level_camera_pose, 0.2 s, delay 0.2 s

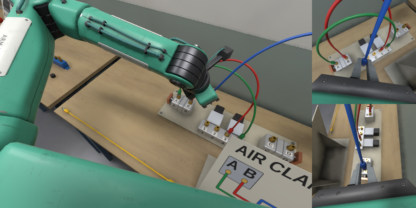R 523 351 217, -56 81 17, 33 3 94, 15. L 170 369 310, 51 81 29, 33 13 -93, 15. Base. Camera 622, 0 80 60, 100 0 0
R631588304444581517533503594015 L542592327551581529533513407015 B500500500

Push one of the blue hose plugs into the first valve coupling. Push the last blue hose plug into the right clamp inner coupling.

R625610306433571521531500595000 L547615324561571534542506410000
